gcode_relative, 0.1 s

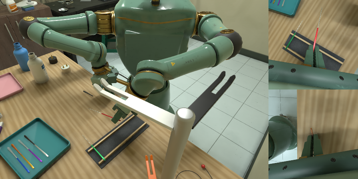R 420 -187 14, 11 23 -97, 90 -44 -1, 4. L 608 -136 78, 3 -50 -86, -89 38 -26, 3. Camera 984 -58 534, -76 -3 -65, -4 100 0

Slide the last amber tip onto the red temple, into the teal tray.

T1 G91 G1 X3.7 Y-0.9 Z9.8 A0.0 B0.0 C0.0 S0.0
T2 G91 G1 X0.0 Y0.0 Z0.0 A0.0 B0.0 C0.0 S0.0
